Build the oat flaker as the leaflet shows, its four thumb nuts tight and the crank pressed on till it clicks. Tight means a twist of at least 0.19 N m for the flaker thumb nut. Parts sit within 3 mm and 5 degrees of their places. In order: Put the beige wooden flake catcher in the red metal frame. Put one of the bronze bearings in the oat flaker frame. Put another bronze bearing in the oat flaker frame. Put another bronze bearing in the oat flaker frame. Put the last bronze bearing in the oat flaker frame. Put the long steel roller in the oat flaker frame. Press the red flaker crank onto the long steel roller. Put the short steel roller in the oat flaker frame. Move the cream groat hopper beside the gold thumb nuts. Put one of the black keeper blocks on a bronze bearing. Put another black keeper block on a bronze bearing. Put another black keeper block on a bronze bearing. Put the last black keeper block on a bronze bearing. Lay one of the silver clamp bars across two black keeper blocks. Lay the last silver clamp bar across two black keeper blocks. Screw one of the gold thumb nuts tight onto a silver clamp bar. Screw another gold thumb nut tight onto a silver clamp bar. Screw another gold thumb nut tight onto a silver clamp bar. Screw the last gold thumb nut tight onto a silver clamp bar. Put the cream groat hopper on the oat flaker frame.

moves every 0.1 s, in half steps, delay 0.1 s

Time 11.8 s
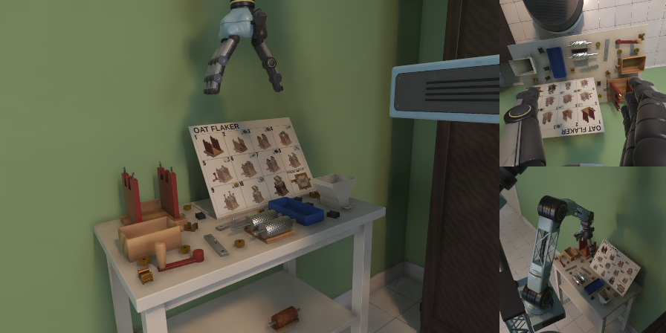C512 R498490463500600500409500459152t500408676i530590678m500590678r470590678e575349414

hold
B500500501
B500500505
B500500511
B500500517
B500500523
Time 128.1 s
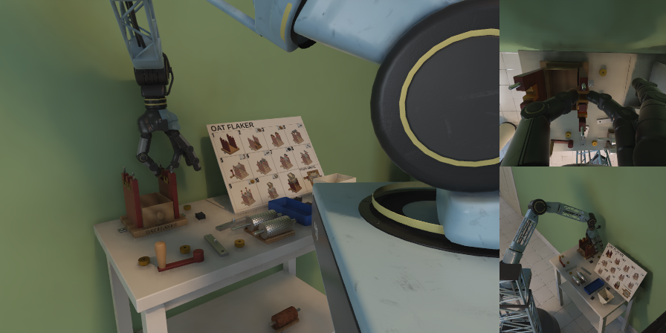C512 R435547483499600509584496555011t500482675i530595676m500516677r470595677e459427375

R500510500
R500510500
R500508500
R500506500
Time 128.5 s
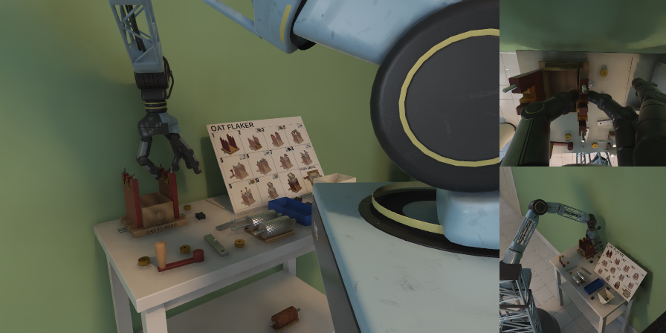C512 R435549483499600509584496555011t500482675i530595676m500516677r470595677e458428376

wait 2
Rt500514495m500477490
R500502500t500504499m500493498
Rt500499500m500500501
Rm500501500
Rt500499499
Rm500500499
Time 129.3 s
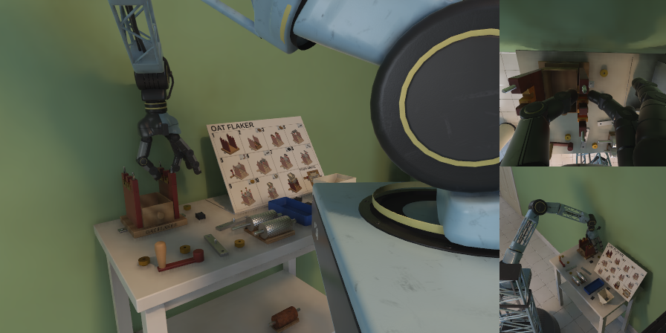C512 R435550483499600509584496555016t500480675i530595676m500519678r470595677e458428376

Rt500497500m500502499
Rt500494501i500511494m500505500r500511494
Rt500492501i500520489m500507500r500517491
R500496500t500495501i500520489m500505501r500517490
R500482500t500498500i500515490m500502500r500516489
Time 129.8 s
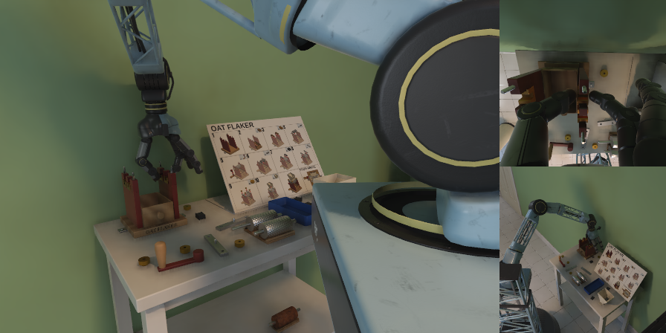C512 R435550483499600509584496555027t500474675i530608669m500524678r470607670e458428376

R500464500i500512491r500513490
R502454499r500511491
R502456499i500506495r500507494
R499472498
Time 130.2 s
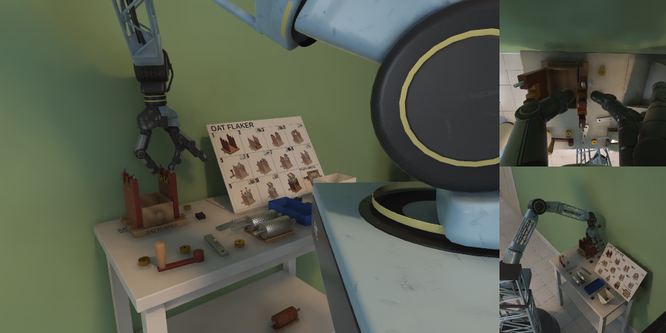C512 R435541483499600510584496554028t500473675i530624658m500525678r470622659e460424374

Rt500500501i500501499
Ri500502498r500501499
Ri500503497
R500498500
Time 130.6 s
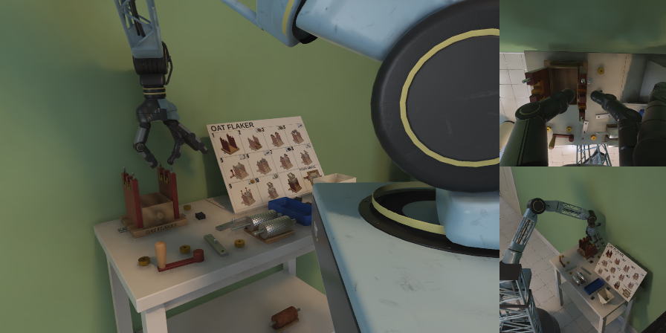C512 R435540483499600509584496555028t500473676i530622659m500525678r470624657e460424374

Rt500492503i500499501m500508503r500497503
Rt500472507i500491507m500527506r500486511
Rt500451504i500479514m500550504r500475517
Rt500446498i500472516m500552499r500471517
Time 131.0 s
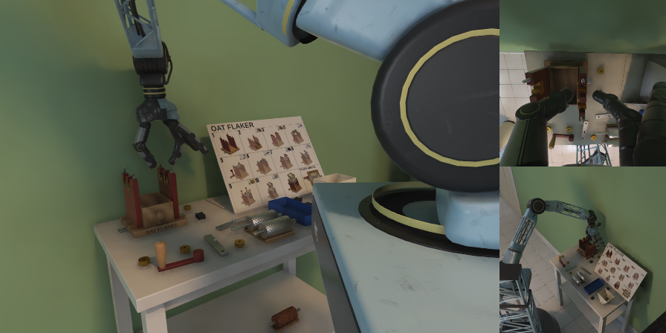C512 R435539483499600509584496555075t500451682i530613666m500550684r470612666e460424374

Rt500456494i500477512m500536495r500478512
Rm500522494
hold
Rt500495498
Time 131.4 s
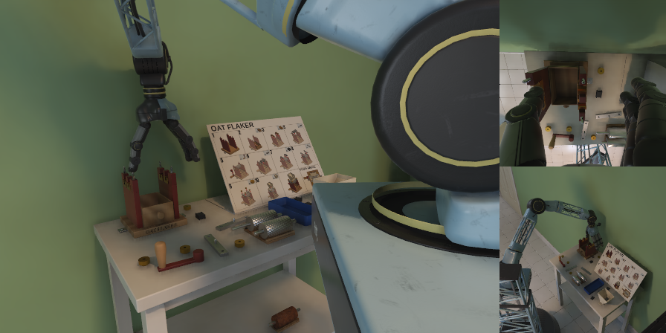C512 R435539483499600509584496555152t500409677i530591678m500589678r470591678e460424374

R502498499500498500500t500500499i500498500m500499500r500498500
R514488496498492501500t500504499i500495500m500494500r500495500
R532478490497484502500t500507499i500492500m500491500r500492500
R560488480495470503500t500509499i500490500m500490500r500490500
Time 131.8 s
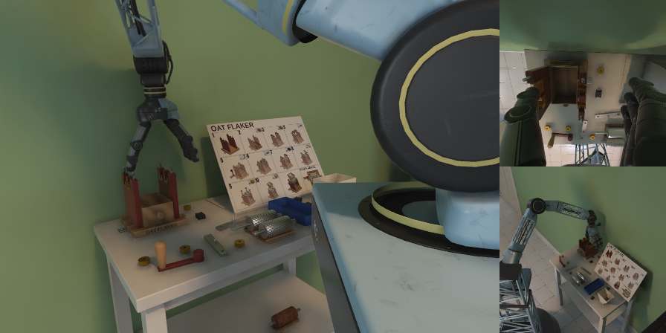C512 R437538483498600509581496558151t500411677i530587678m500585679r470587678e463420374

R581506472493456504500t500510500i500490500m500490500r500490500
R587518471490448506500t500509500i500489500m500490500r500490500
R584524473489446504500t500508500i500489500m500489500r500490500
R579526476488444503500t500506500i500489500m500489500r500489500e549482536
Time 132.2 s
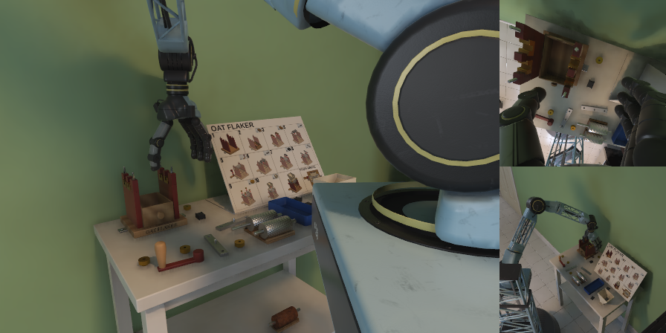C512 R454540477493600501557503582127t500422676i530574678m500573678r470574679e477411378

R573528477488442503500t500506500i500489500m500489500r500489500e541492536
R570530476487444501500t500507500i500489500m500489500r500489500e539498537
R568530478487444498500t500508500i500489500m500489500r500489500e533502536
R568530478486444497500t500509500i500488500m500489500r500489500e527506533
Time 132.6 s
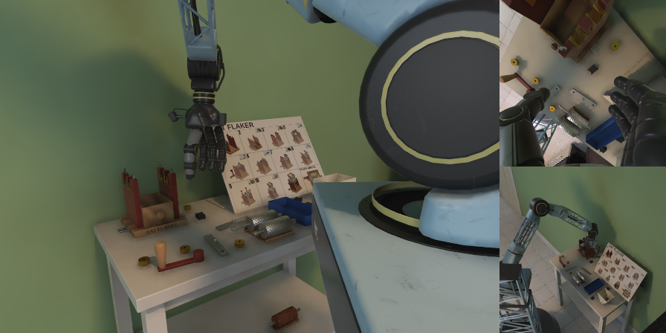C512 R470546471494599489517511598107t500429677i530560678m500559678r470561678e486410386

R568532478486444497500t500509500i500488500m500489500r500489500e521508531
R572536475488444496500t500510500i500488500m500488500r500489500
R573538474490444495500t500510499i500489500m500488500r500488500
R577540472491446494500t500510499i500489500m500488500r500488500
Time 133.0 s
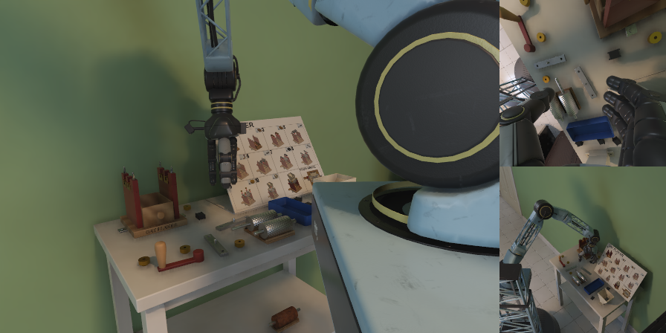C512 R485554465503598480475521594084t500439677i530547678m500546678r470548678e491411392

R578540474493452492500t500510500i500489500m500489500r500488500
R563536476493464492500t500510500i500495500m500495500r500495500
R544528483497476495500t500511500i500495500m500496500r500495500
R524518490498488497500t500512500
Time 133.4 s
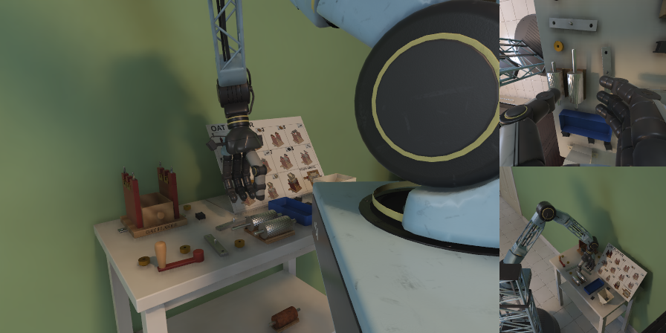C512 R500562460514596477447527580062t500450676i530536678m500535678r470537679e493412395

R511508496499496498500t500512500
R503502498t500502499i500497499m500498499r500497499
Rt500508498i500494499m500495499r500494499
Rt500502500i500499500m500500499r500499500
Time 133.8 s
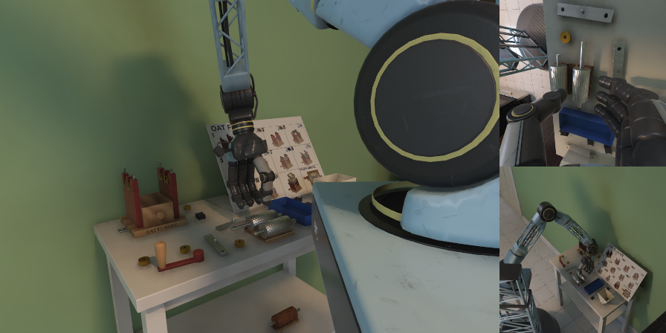C512 R503564459516596477444528578050t500460676i530533678m500533678r470533678e493413396

R500500500t500503500i500499500m500499500r500499500
Rt500502500i500503500m500502500r500502500
Rt500502500i500502500r500502500
hold
hold
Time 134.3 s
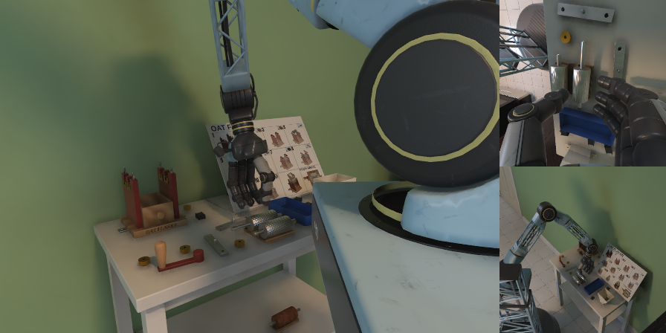C512 R503564459516596477444528578045t500464675i530533678m500533678r470533678e493413396

R500502500
R502506499
R502510496
R504510495
R502510496
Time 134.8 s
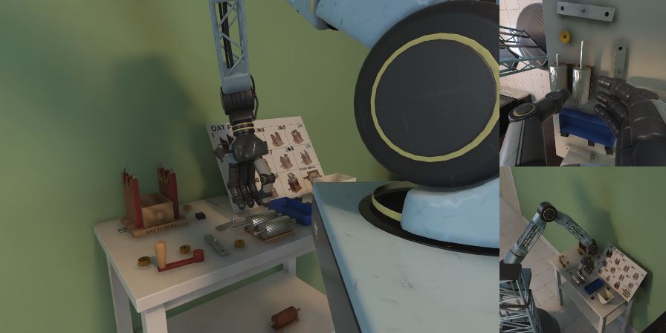C512 R503565458516596477444528578045t500465675i530533678m500533678r470533678e492413396

R502510496
R502510496500502500500
R502510496
R502510496
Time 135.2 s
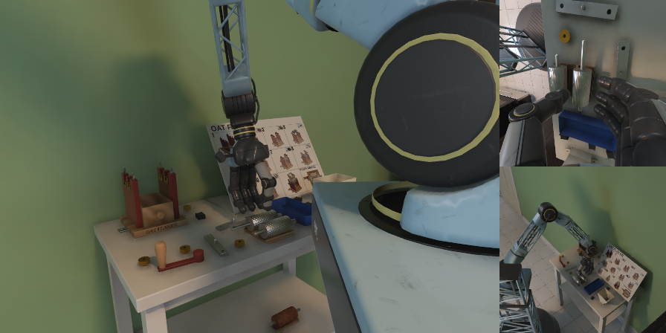C512 R504568458516596477445528579045t500465675i530533678m500533678r470533678e492414397

R502510496
R502510496
R502510496
R502510496
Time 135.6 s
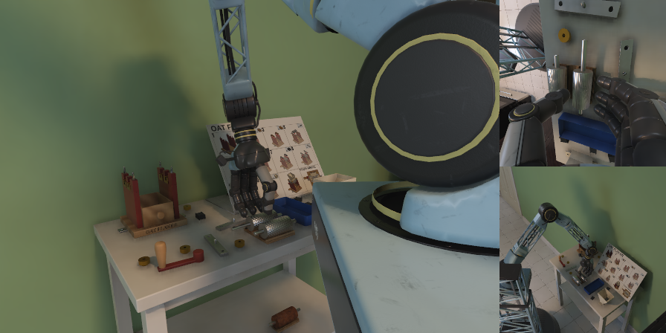C512 R505570457516596477445528579045t500465675i530533678m500533678r470533678e492415398

R502510499
R502512499
R501512497
R502510496
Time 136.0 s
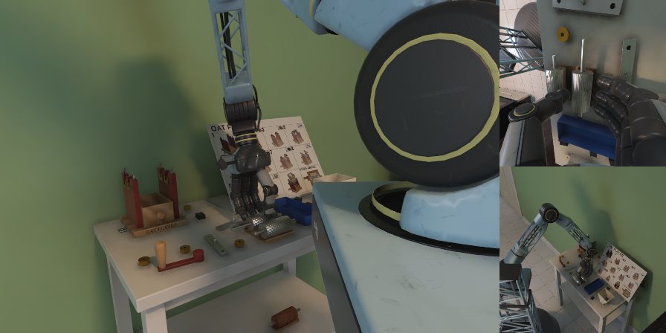C512 R505573456516596477445528579045t500465675i530533678m500533678r470533678e492417399

R503508498
R503510498
R501510497
R501508497
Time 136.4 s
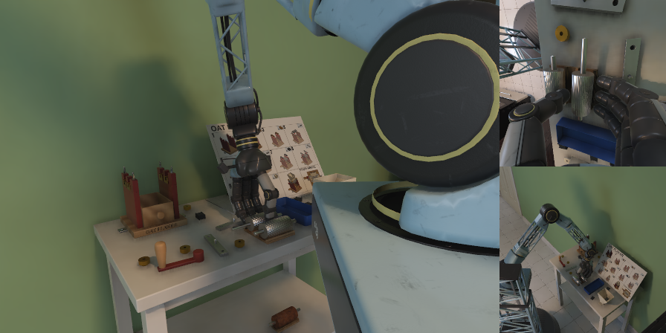C512 R505575456516596477445528579045t500465675i530533678m500533678r470533678e491418400

hold
hold
hold
R502502499t500502500i500497500m500497500r500497500
Rt500504500i500496500m500496500r500495500
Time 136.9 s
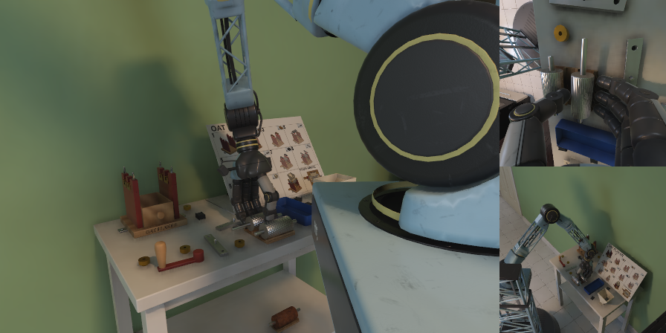C512 R505576456516596477445528579042t500466675i530532678m500532678r470532678e491418400

Ri500496500
Rt500499500i500496500m500496500r500495500
Ri500496500m500496500r500495500
Ri500496500m500496500r500501500
Rt500500501i500501500m500501500r500499500
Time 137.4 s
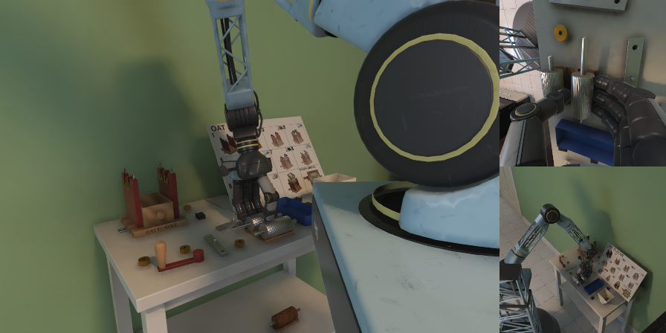C512 R505576456516596477445528579038t500466675i530527678m500527678r470528678e491418400

Rt500505499i500499500m500500499r500498499
hold
Rt500505499m500498500r500497499
Ri500498499
hold
Ri500497499
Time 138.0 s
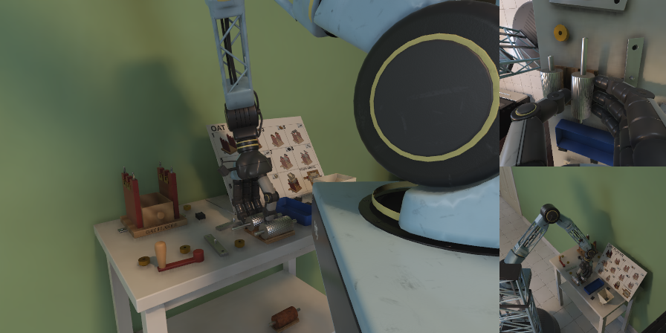C512 R505576456516596477445528579035t500469675i530528678m500527677r470527678e491418400

Rt500505499m500497499r500496499
hold
Rt500507498i500496499r500495499
Ri500495499m500496499
Rt500508498r500495499
Rt500509498i500495499m500495499r500494499
hold
Rt500510498i500494499m500494499
Rt500511497i500493498r500493498
hold
Rt500513496i500492498m500493498r500492498
hold
Rt500514496m500492498r500491498
hold
Rt500516496i500491498m500491498r500490498
hold
Rt500517494i500490497r500490497
hold
Rt500519494i500489497m500490497r500489497
R500498500
R498484504t500520494i500488497m500489497r500488497
R494466506
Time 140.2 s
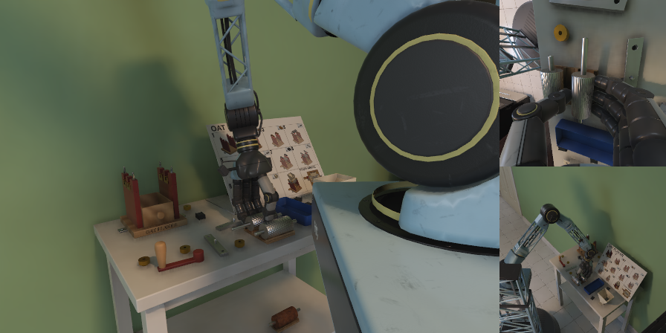C512 R505576456516596477445528579034t500470675i530527678m500527678r470527678e491418400

R487440510501500502500t500521493i500487496m500488496r500487496
R478414511504500502500
R457404503505502504500t500522492i500486496m500486496r500486496
R435404493508500505500
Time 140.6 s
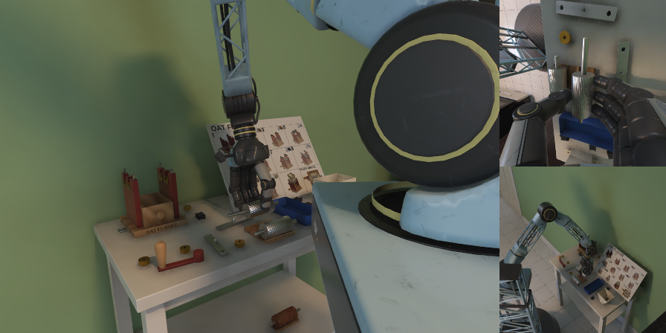C512 R502562458514597479445526579034t500470675i530527678m500527678r470527678e494409392

R419414493510500505500t500523491i500485495r500485495
R409422496511500507500
R402434503511500510500t500525490i500485495m500485495r500484495
R399442510511500510500
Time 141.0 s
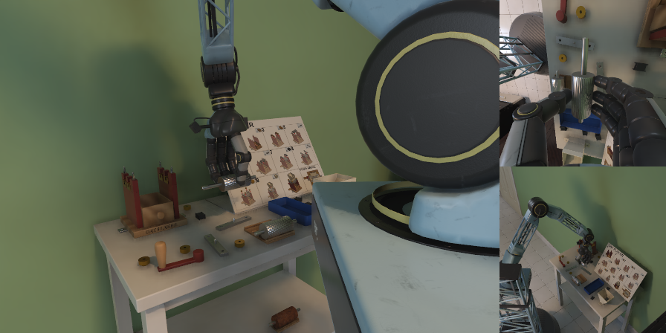C512 R483545457509599487444516581033t500470675i530527678m500527678r470527678e494400379

R394452517512500509500e476498472
R392460523512500509500
R388470528510500508500
R392476535509500506500
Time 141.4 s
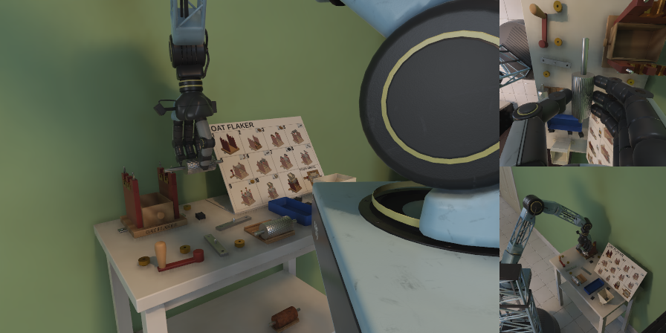C512 R456535463503600496443505582033t500470675i530527678m500527678r470527678e488401375

R391486540506500506500
R392496542505500504500
R400508544
R414518540
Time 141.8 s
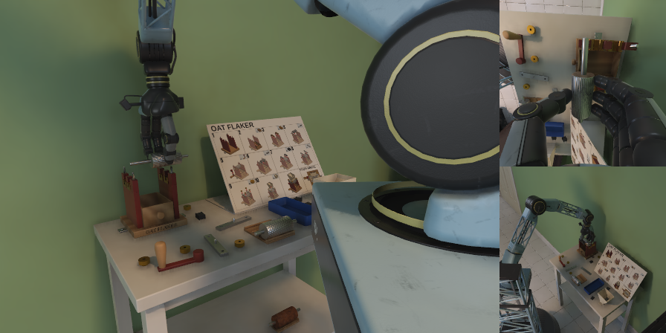C512 R436534471501600499443501582033t500470675i530527678m500527678r470527678e477412380

R444526527
R473528517
R492518507
R498506501
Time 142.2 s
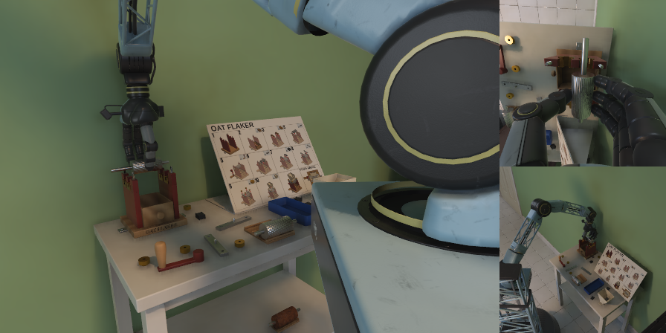C512 R425541476501600499443501582033t500470675i530527678m500527678r470527678e472420385

hold
R500494500
hold
hold
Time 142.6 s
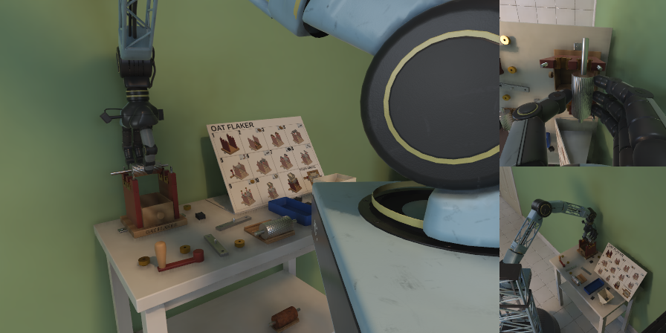C512 R424542476500600500443500582033t500470675i530527678m500527678r470527678e472420385

hold
R502494499
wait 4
R501498497
R499504498501498497500
